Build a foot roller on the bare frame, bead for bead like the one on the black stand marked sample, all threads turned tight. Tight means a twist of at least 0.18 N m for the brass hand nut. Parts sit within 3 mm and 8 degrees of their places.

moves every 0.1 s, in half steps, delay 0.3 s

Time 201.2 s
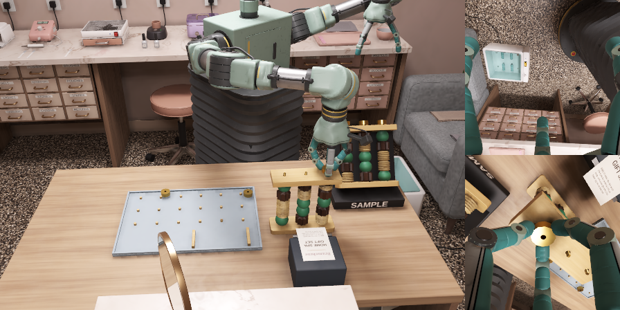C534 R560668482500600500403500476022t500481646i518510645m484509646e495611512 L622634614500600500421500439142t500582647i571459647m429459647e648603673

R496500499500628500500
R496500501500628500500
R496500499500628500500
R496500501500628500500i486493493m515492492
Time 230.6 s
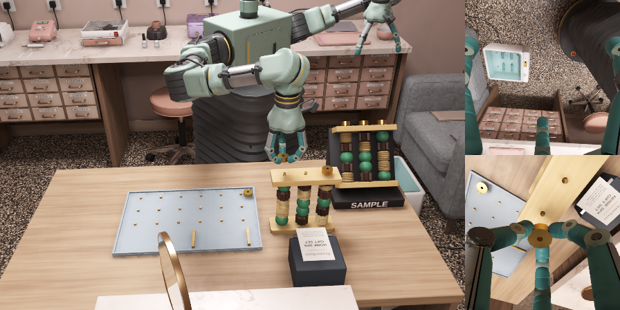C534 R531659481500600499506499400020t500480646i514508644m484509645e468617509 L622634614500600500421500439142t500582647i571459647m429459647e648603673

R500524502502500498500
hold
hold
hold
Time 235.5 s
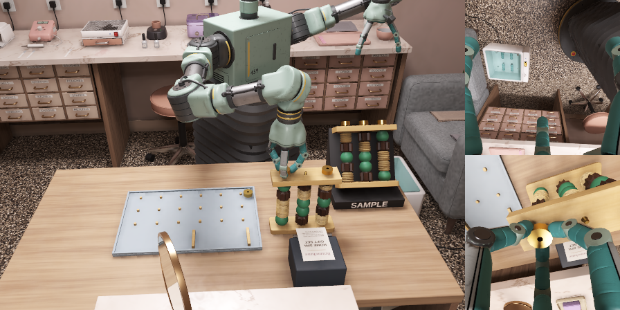C534 R532669482500600500567500425020t500480645i514508644m484509645e469630508 L622634614500600500421500439142t500582647i571459647m429459647e648604673

R497498504500496500500t500516492i487489492m515488490
R496496503500488500500t500501500i499500500m501500500
R494494501500472500500t500499500i501501500m499501500
R494490501500454500500t500497500i502500500m498501500
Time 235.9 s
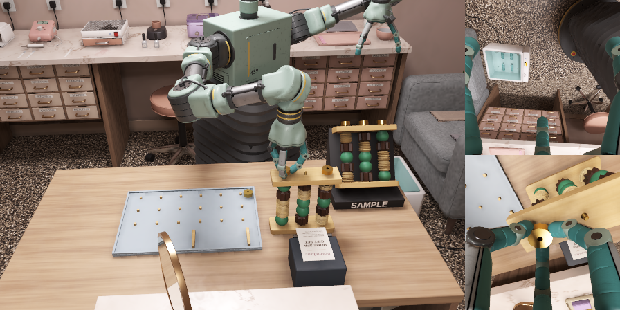C534 R532669482500600500563500423020t500480645i514508644m484509645e470630508 L622634614500600500421500439142t500582647i571459647m429459647e648604673

R494490501500430500500t500496499i503500499m498500499
R496492503500402500500t500494500i506502500m494502500
R498496502500382500500t500496501i507504501m494503501
R500496502500374500500
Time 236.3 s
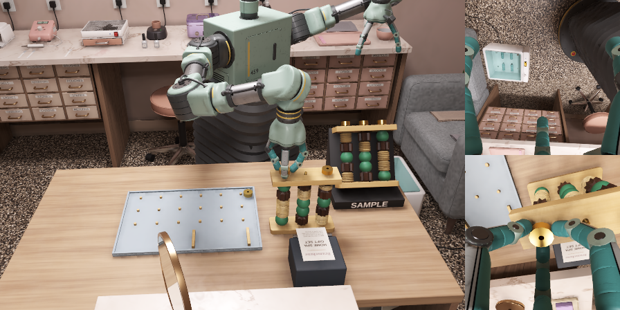C534 R532668482499600500578500438027t500477646i518511646m482511646e469628508 L622634614500600500421500439142t500582647i571459647m429459647e648604673

R500496502500374500500t500499501i503502501
R500496502500374500500
R498496502500372500500
R498498502500372500500
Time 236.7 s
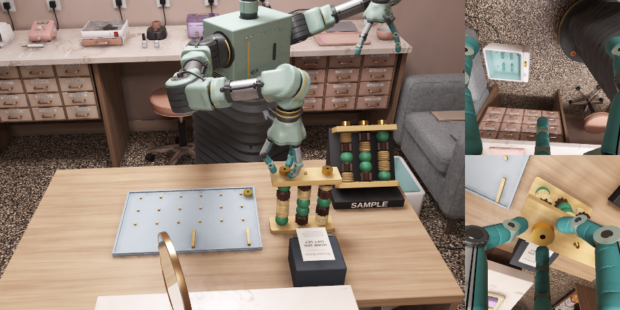C534 R531668482499600500600501509039t500472646i524514646m476513646e468624508 L622634614500600500421500439142t500582647i571459647m429459647e648604673

R498498502500372500500
R500498502500374500500
R500498502500374500500
R500496502500372500500
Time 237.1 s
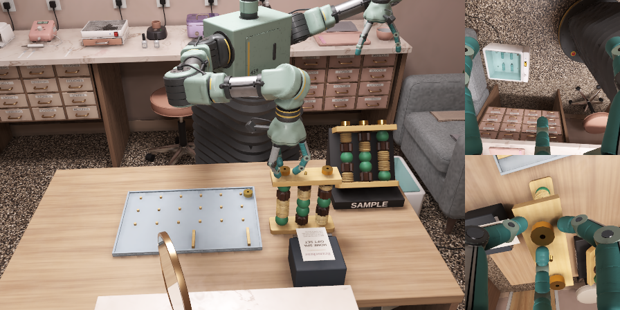C534 R531668482500600500560500580040t500472647i524514646m476514646e467620509 L622634614500600500421500439142t500582647i571459647m429459647e648604673

R498496502500372500500
R498496502500372500500
R498498502500372500500
R500498502500372500500
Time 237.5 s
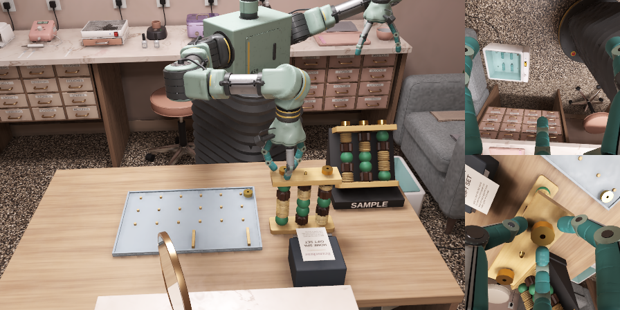C534 R532668482500600500480500598040t500472647i524514646m476514646e467616509 L622634614500600500421500439142t500582647i571459647m429459647e648604673

R498498502500374500500
R498496502500374500500
R497496504500372500500
R500496502500372500500
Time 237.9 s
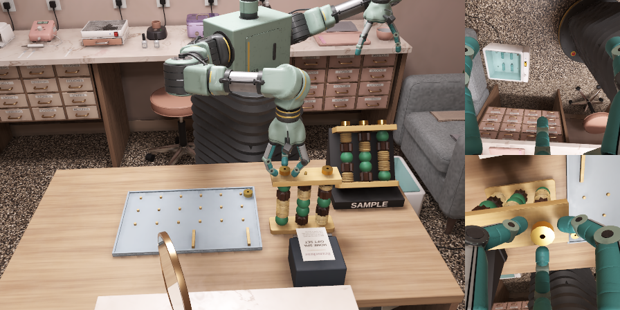C534 R532668482500600500414500551040t500472647i524514646m476514646e467613510 L622634614500600500421500439142t500582647i571459647m429459647e648604673

R498498502500372500500
R498498502500372500500
R498498502500372500500
R500498502500372500500
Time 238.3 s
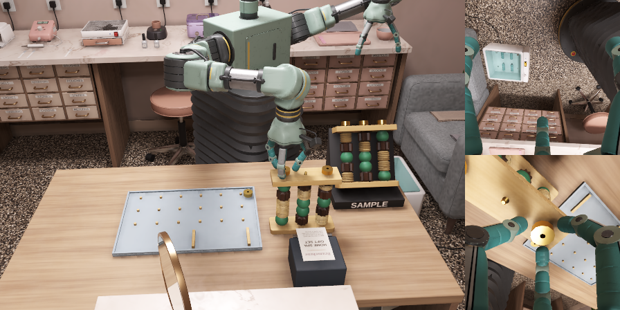C534 R532668482500600500405500470040t500472647i524514646m476514646e467610511 L622634614500600500421500439142t500582647i571459647m429459647e648604673

R500498502500374500500
R498496502500374500500
R498496502500398500500
R498498502500442500500
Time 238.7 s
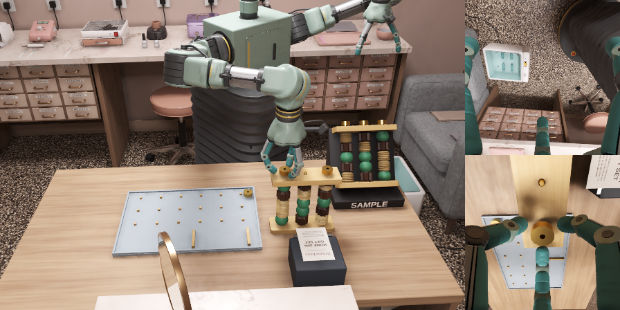C534 R532668482500600500459500409040t500472647i524514646m476514646e467608511 L622634614500600500421500439142t500582647i571459647m429459647e648604673

hold
R500498502500496500500
hold
hold
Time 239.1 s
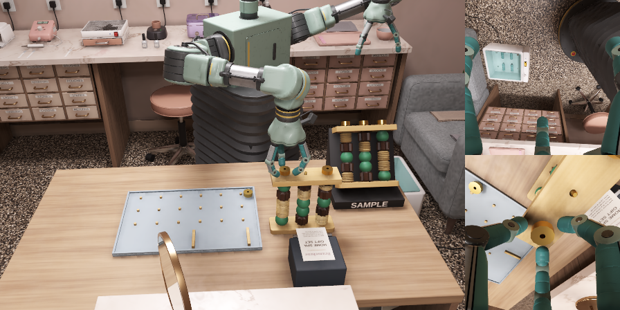C534 R531668482500600500514500401040t500472647i524514646m476514646e467606512 L622634614500600500421500439142t500582647i571459647m429459647e648604673

R498498502500502500500t500505500i497498500m503498500
R498500502500506500500i496498500m504498500
R498500502500510500500t500505500i496498500m504498500
R498498502500516500500t500505500i496498500m504498500
R498498502500532500500i496498500m504498500
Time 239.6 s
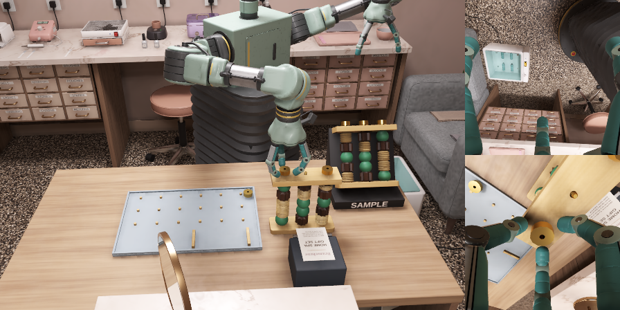C534 R532668482500600500514500401038t500473647i524514647m476513646e467606512 L622634614500600500421500439142t500582647i571459647m429459647e648604673

R498498502500554500500t500504498i495497498m504497498
R498498502498586500500t500509496i489493495m511494495
R498498502498612500500t500507497i491495496m509495496
R497498504500626500500t500509496i490494495m510493495
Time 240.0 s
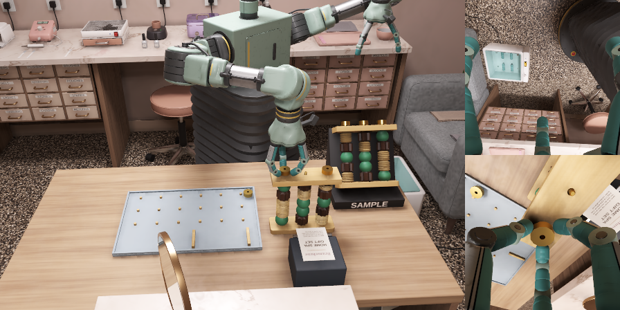C534 R531668482500600500503500400027t500479647i519511647m481511647e467607512 L622634614500600500421500439142t500582647i571459647m429459647e648604673

R499498504500632498500t500512495i487493493m512491493
R500498502500632498500i486493493m512490493
R498500502500632500500
R498500502500632500500i487492493
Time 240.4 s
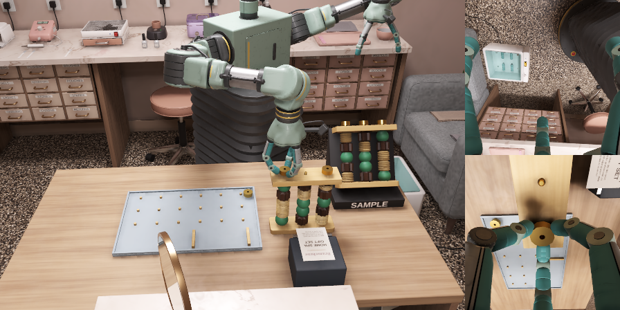C534 R531668482499600500441499419023t500481646i517509646m484511646e467608511 L622634614500600500421500439142t500582647i571459647m429459647e648604673

R498500502500634500500
R498500502500634500500
R498500502500632500500t500511495i488493494m511490493
R498498502500632500500
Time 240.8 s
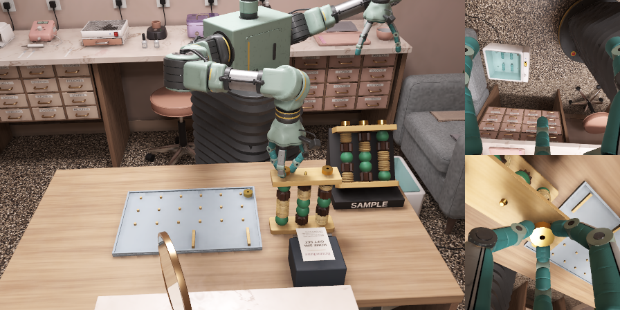C534 R531668482500600500400500493022t500481646i516510645m484510645e467611511 L622634614500600500421500439142t500582647i571459647m429459647e648604673

R498500502500632500500e507526493
R498500502500634500500
R498500502500634500500
R498500502500632500500
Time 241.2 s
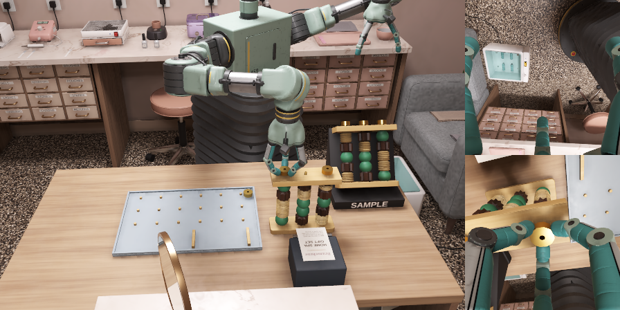C534 R531668482500600500430500572022t500481646i516510645m484510645e466614510 L622634614500600500421500439142t500582647i571459647m429459647e648604673

R498498502500632500500
R498498502500632500500
R498500502500634500500
R498500502500632500500
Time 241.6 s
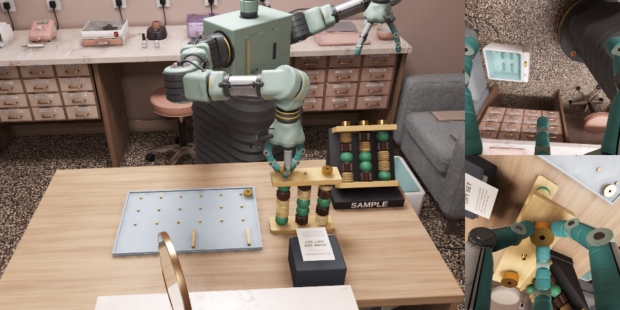C534 R531668482500600500510500599022t500481646i516510645m484510645e467618509 L622634614500600500421500439142t500582647i571459647m429459647e648603673

R498500502500632500500i488492494m512489493
R498498502500632500500
R498500502500634500500
R498500502500634498500
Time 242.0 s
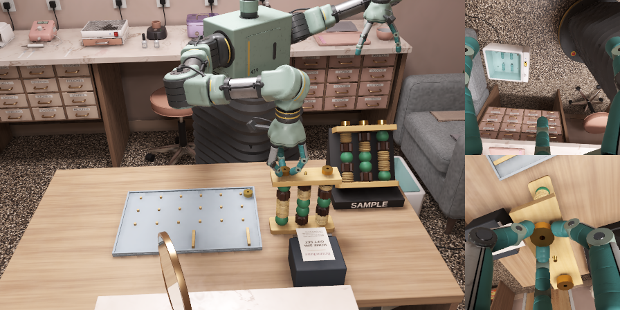C534 R532668482500600500583500556022t500481646i516510645m484510645e467621509 L622634614500600500421500439142t500582647i571459647m429459647e648603673

R498498502500624498500
R498498502500584500500
hold
R498498502500510500500
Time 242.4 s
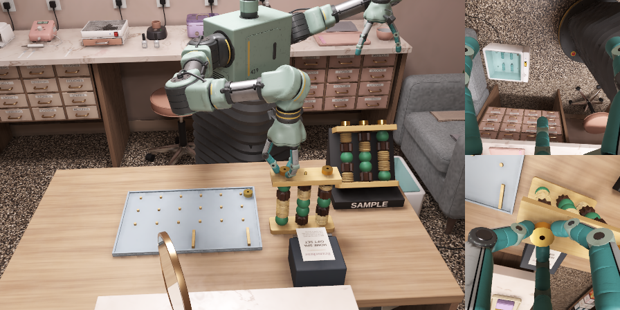C534 R532668482500600500596500472022t500481646i516510645m484510645e468625508 L622634614500600500421500439142t500582647i571459647m429459647e648603673

hold
Rt500509496i491492495m509490495
R498498502500494500500t500505498i495496498m505495498
R498496502500488500500t500501500i499500500m501500500
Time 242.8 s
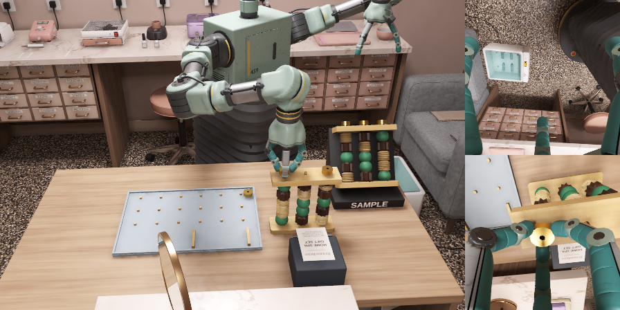C534 R532668482500600500579500439022t500481646i516510645m484510645e468627508 L622634614500600500421500439142t500582647i571459647m429459647e648603673

R498496502500474500500t500499500i501501500m499501500
R498494502500456500500t500497500i502501500m498501500
R498494502500430500500t500496499i503501499m497502499
R498496502500404500500t500494500i506502500m495503500
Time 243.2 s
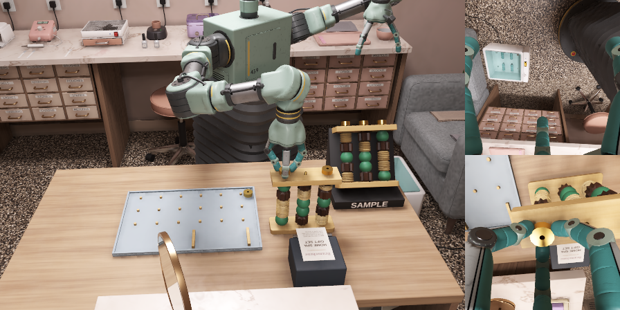C534 R532668482500600500581500442024t500480646i517511646m483510646e468627508 L622634614500600500421500439142t500582647i571459647m429459647e648603673

R498496502500384500500t500495500
R500496502500376500500t500496501m496502501
R500496502500374500500
R500498502500374500500
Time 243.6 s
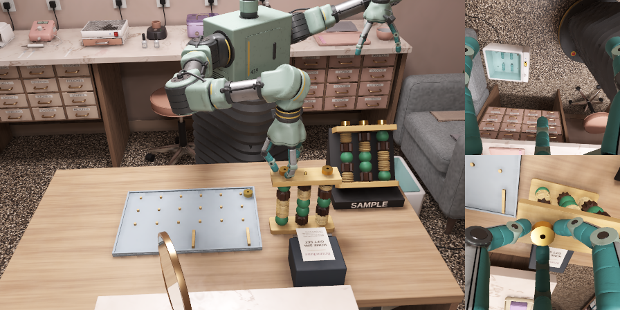C534 R531668482499600500598501480032t500476646i520513645m480512646e468624508 L622634614500600500421500439142t500582647i571459647m429459647e648603673

R498498502500374500500i501500501
R497498504500374500500
R497496504500374500500
R500496502500374500500
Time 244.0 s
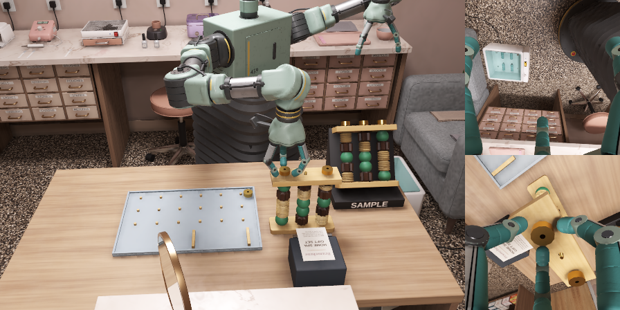C534 R532668482499600500581501558039t500472647i524514646m476514646e467620509 L622634614500600500421500439142t500582647i571459647m429459647e648603673

R500496502500374500500
R500498502500376500500
R498498502500376500500
R498498502500374500500
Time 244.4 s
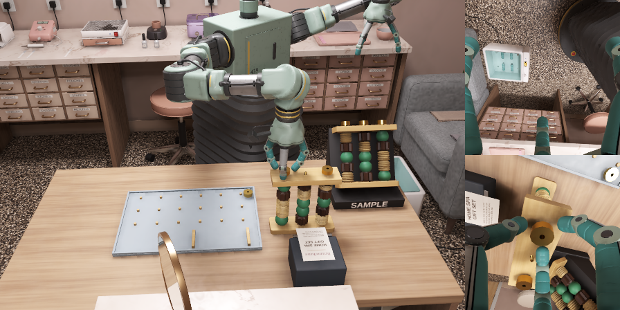C534 R531668482499600500512500599040t500472647i525514647m476514646e467616509 L622634614500600500421500439142t500582647i571459647m429459647e648603673

R498496502500374500500
R498496502500374500500
R498496502500374500500
R498498502500374500500
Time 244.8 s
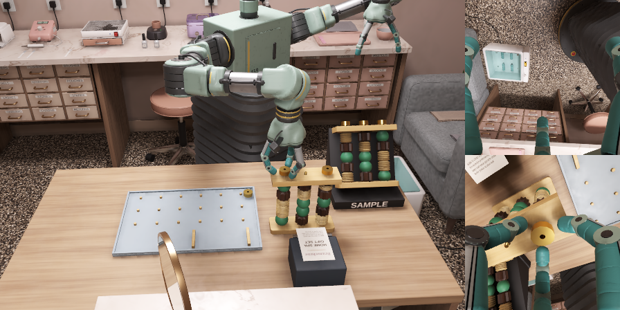C534 R531668482500600500435500576040t500472647i525514647m476514646e467613510 L622634614500600500421500439142t500582647i571459647m429459647e648603673

R500498502500374500500
R500498502500374500500
R498498502500374500500
R498496502500374500500
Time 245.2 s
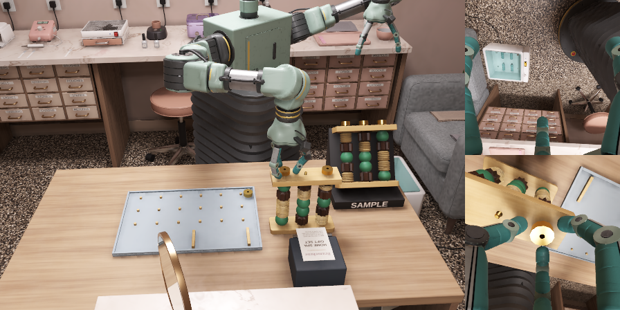C534 R531668482500600500400500504040t500472647i525514647m476514646e467610511 L622634614500600500421500439142t500582647i571459647m429459647e648603673

R497498504500374500500
R498498502500374500500
R498498502500374500500
R500496502500374500500
